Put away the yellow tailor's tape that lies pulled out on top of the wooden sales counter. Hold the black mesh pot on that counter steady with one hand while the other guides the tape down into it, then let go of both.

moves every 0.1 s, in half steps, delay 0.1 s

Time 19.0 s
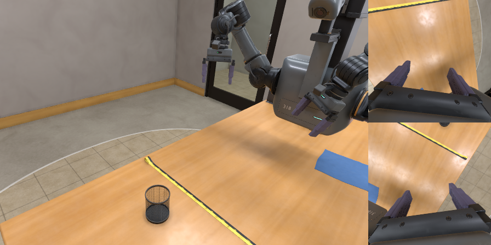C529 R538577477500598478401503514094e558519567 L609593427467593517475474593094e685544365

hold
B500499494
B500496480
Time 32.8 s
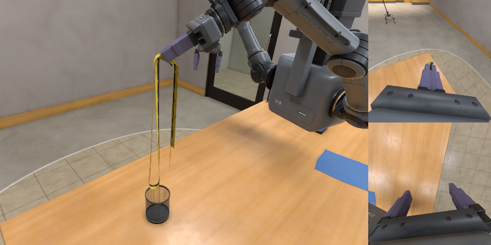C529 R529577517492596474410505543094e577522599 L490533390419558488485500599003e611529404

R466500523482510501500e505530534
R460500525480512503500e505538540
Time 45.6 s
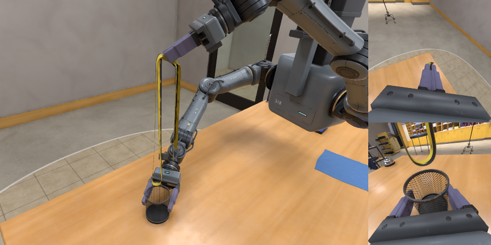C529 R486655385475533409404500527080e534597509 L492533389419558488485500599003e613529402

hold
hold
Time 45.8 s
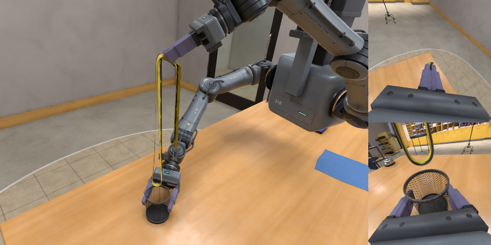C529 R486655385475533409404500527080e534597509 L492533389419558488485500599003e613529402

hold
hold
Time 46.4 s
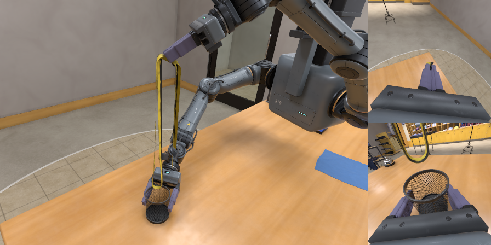C529 R486655385475533409404500527080e534597509 L492533389419558488485500599003e613529402

L500512500
L500526500502500500500
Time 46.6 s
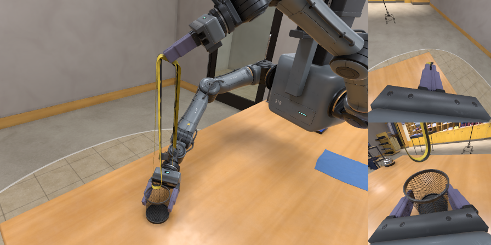C529 R486655385475533409404500527080e534597509 L492533389419558488485500599003e613529402

L500538500
L500540500
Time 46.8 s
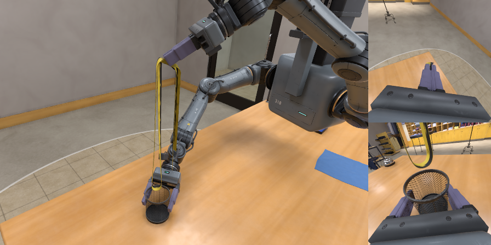C529 R486655385475533409404500527080e534597509 L492536389419558488485500599003e614530399

L496536500
L492530499
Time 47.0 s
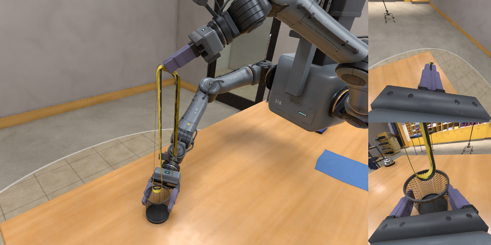C529 R486655385475533409404500527080e534597509 L492539389419558488485500599003e615532395

L486526497
L482524497
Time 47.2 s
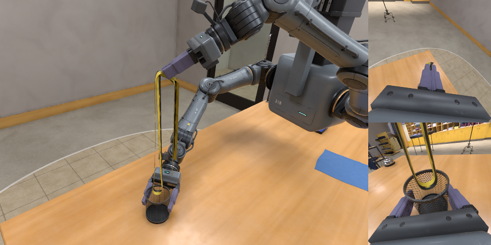C529 R486655385475533409404500527080e534597509 L491544389419558488485500599003e615534394

L482524499
L482522497
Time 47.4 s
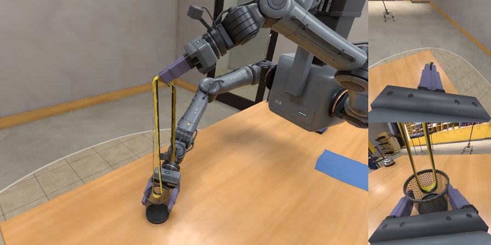C529 R486655385475533409404500527080e534597509 L489547388419558488485500599003e613535394

L482524495
L482524497
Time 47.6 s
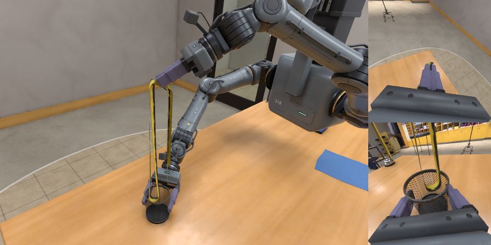C529 R486655385475533409404500527080e534597509 L487549388419558488485499599003e612536394

L482522497
L482524497
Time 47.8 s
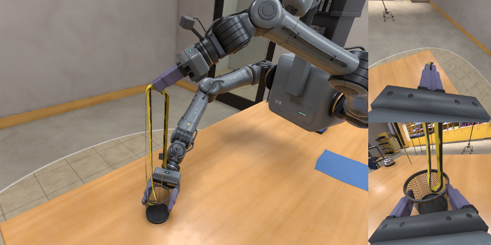C529 R486655385475533409404500527080e534597509 L485551388419558488485499599003e610538394

L486526497
L490528499
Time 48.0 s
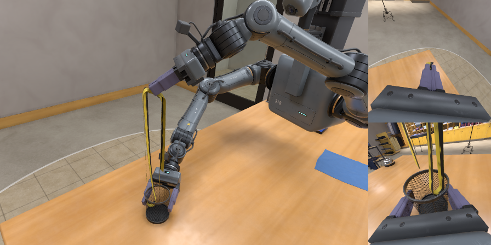C529 R486655385475533409404500527080e534597509 L483555388419558488485500599003e609539395

L494536498
L498542500
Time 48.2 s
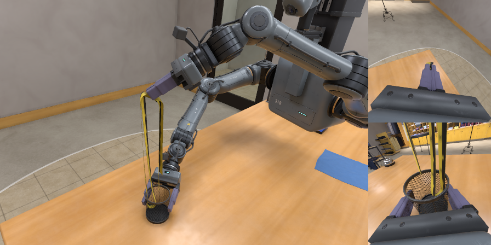C529 R486655385475533409404500527080e534597509 L482557387419558488485500599003e608541394

L500548500
L500554500
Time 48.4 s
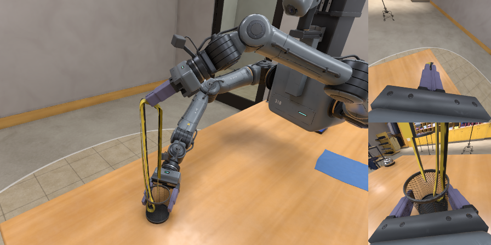C529 R486655385475533409404500527080e534597509 L481561387419558488485500599003e609543392

L500560500
L500564500500502498500
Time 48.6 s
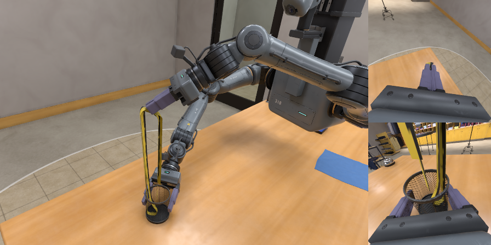C529 R486655385475533409404500527080e534597509 L481568387419558488485500599003e609546389

L502568502499504492500
L502572502499508488500
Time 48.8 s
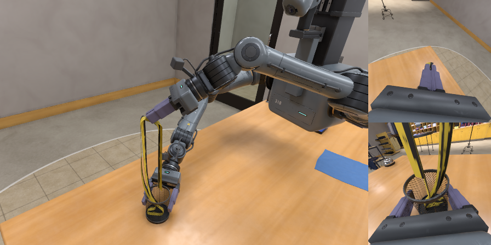C529 R486655385475533409404500527080e534597509 L481575387420558488486500599003e610549386

L504574502499510486500
L504574502499510486500
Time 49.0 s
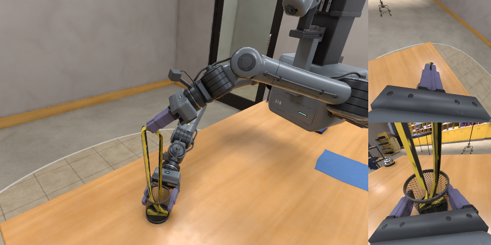C529 R486655385475533409404500527080e534597509 L482583388422562491489501599003e609552386

L504574502499512486500
L504574502499512486500
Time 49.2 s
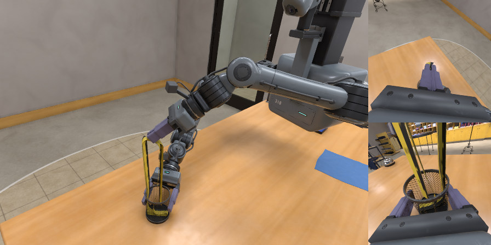C529 R486655385475533409404500527080e534597509 L482592388425566493493502600003e608554385

L506576504501510486500
L504574504501510486500
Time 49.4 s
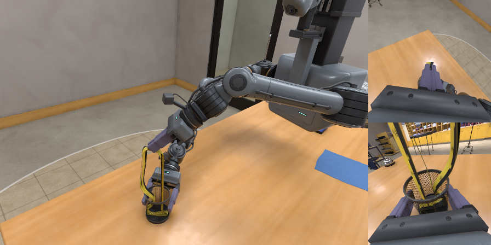C529 R486655385475533409404500527080e534597509 L482598388428569496497502600003e606557385

L504574502499512486500
L504574502499512486500
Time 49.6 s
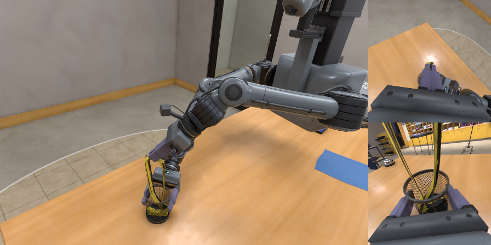C529 R486655385475533409404500527080e534597509 L483608388432574499502502600003e605560386

L506574502501512486500
L504574504501512486500
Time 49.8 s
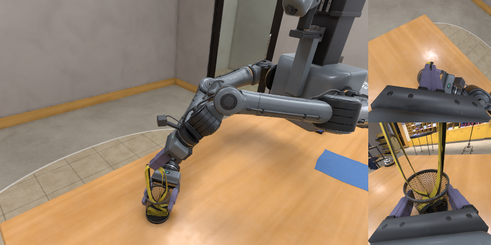C529 R486655385475533409404500527080e534597509 L483617388436577502506503600003e603563387

L500570502501512488500
L498568502501512488500
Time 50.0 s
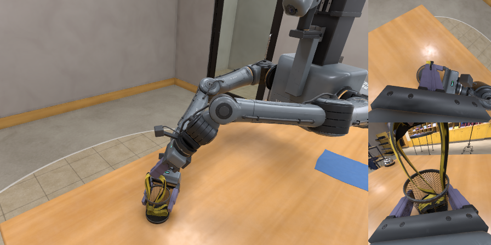C529 R486655385475533409404500527080e534597509 L484625389441580505511502599003e600566389

L498562502499512490500
L498558502499510492500
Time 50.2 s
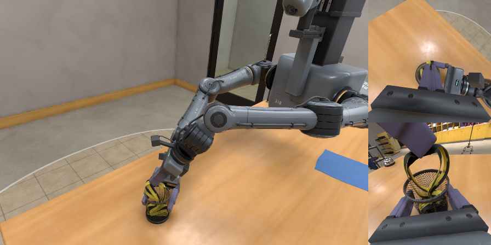C529 R486655385475533409404500527080e534597509 L484630389444582508515501599003e597570393

L500552500500504494500
L498546500
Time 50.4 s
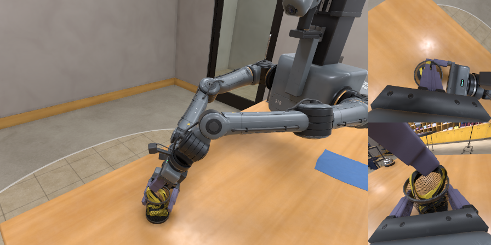C529 R486655385475533409404500527080e534597509 L484639389448585511520500598003e594573396

L498538500500500500500
L500530500
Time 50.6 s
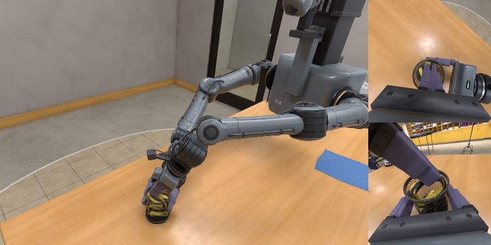C529 R486655385475533409404500527080e534597509 L484643389449585511520500598003e593576398

L500516498
hold
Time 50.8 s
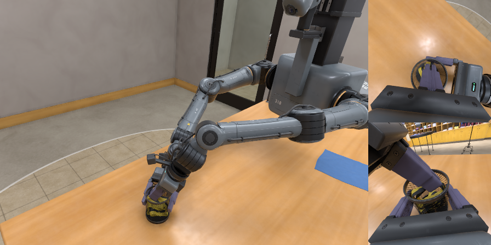C529 R486655385475533409404500527080e534597509 L483647389449585511520500598003e593578398

L500500500
hold
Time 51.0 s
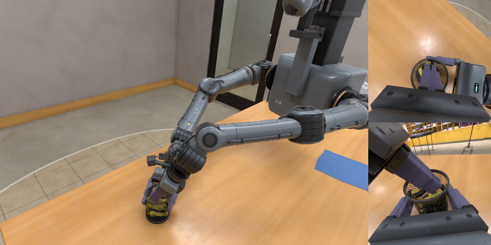C529 R486655385475533409404500527080e534597509 L483648389449585511520500598003e593579398

L500500500500500500515
hold
hold
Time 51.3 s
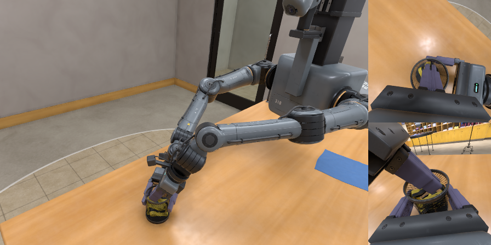C529 R486655385475533409404500527080e534597509 L483648389449585511520500598003e593579398

hold
hold
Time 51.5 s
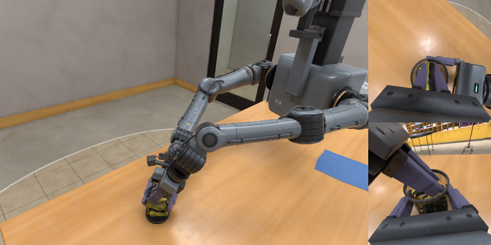C529 R486655385475533409404500527080e534597509 L483648389449585511520500598018e593579398

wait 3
R500500500500500500514 L502498500
L506490500
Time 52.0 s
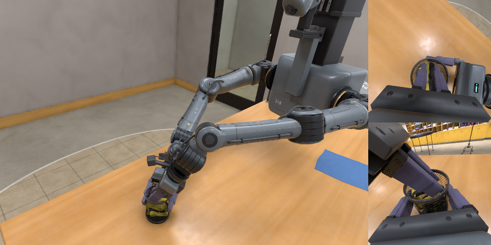C529 R486655385475533409404500527080e534597509 L483648389449585511520500598018e593579398

L512478497
L516466497
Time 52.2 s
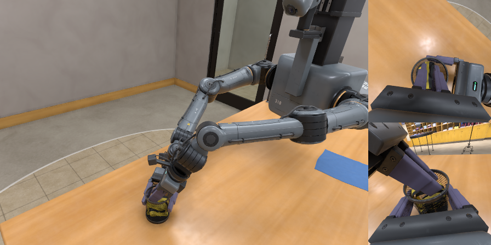C529 R486655385475533409404500527080e534597509 L484647389449585510520500598018e593578397

L522458494
L528450494
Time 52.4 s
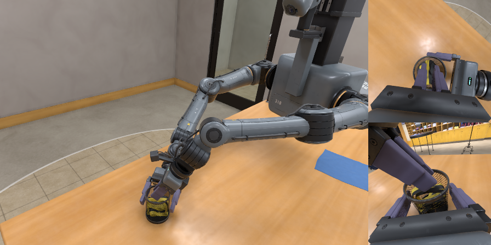C529 R486655385475533409404500527094e534597509 L486643389449585510520500598018e595575394

R502498502 L530442494
R505494512 L534440493
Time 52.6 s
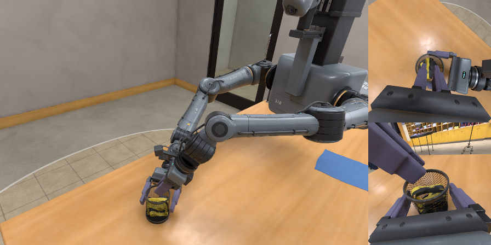C529 R486655385475533409404500527094e534597509 L489638388449585510520500598018e599572390

R506488526 L536442493502500500532
R509480539 L538444493
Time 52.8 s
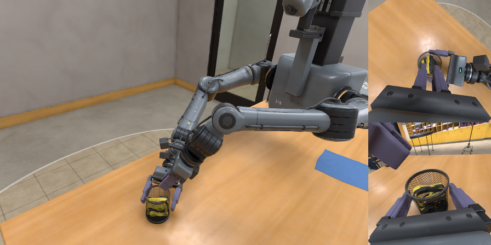C529 R487654387475533409404500527094e533596511 L493630387449585510520500598018e603567386

R514472549 L538444493e536460475
R516464557 L540446493
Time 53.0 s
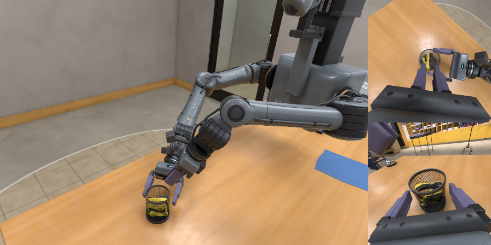C529 R488652391474533409404500527094e530593516 L497625386449585511520500598020e607564382

R517458561500500500500 L541452491
R517454561 L539462491
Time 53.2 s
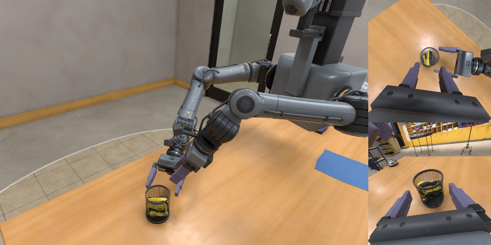C529 R490648397474533409404500527094e527587523 L501619386448585511520500598049e612559379

R516452557 L536470493
R514456547e494454553 L530478494
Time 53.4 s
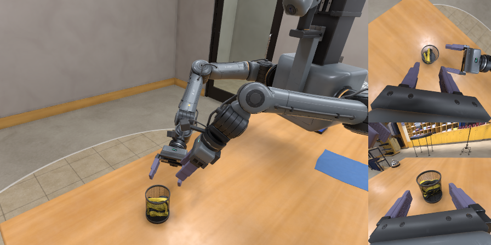C529 R492642405474533409404500528094e525582531 L506614384448585511520500598050e616557376

R511460539 L524484494
R508466529
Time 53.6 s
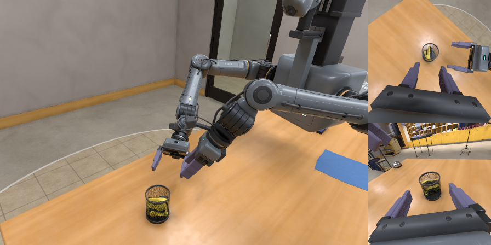C529 R494637410474533409404500528094e524577537 L509612384449585511520500598050e619556375

R505472520 L502496500
R503486510
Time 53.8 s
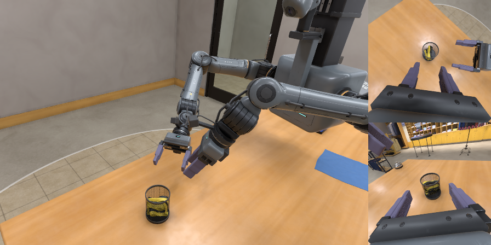C529 R494634413474533409404500528094e524574542 L510611383449585511520499598050e621556374

R500496502 L500500500
hold
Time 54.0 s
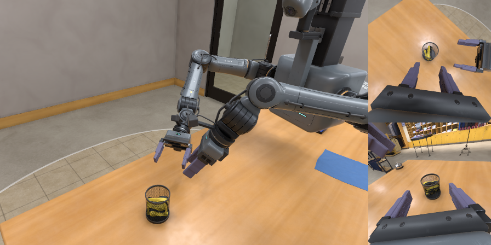C529 R495632414474533409404500527094e524573543 L510611384449585511520499598050e620556374

hold
hold
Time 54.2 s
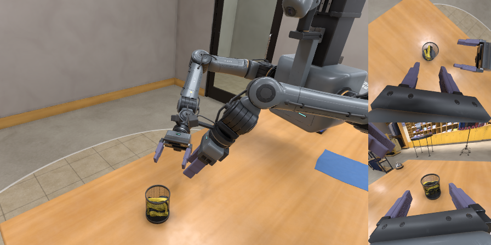C529 R495632414474533409404500527094e524573543 L510611384449585511520499598050e620556374

hold
hold
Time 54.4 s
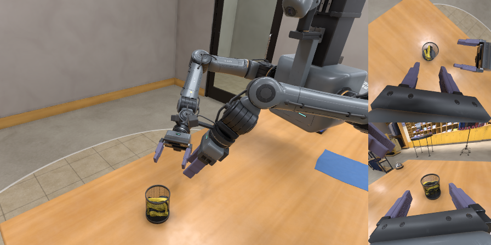C529 R495632414474533409404500527094e524573543 L510611384449585511520499598050e620556374

hold
hold
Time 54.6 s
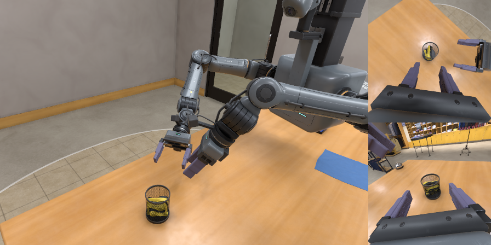C529 R495632414474533409404500527094e524573543 L510611384449585511520499598050e620556374

hold
hold
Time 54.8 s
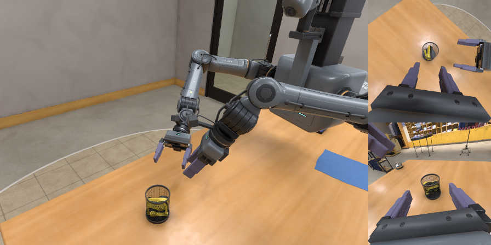C529 R495632414474533409404500527094e524573543 L510611384449585511520499598050e620556374

done
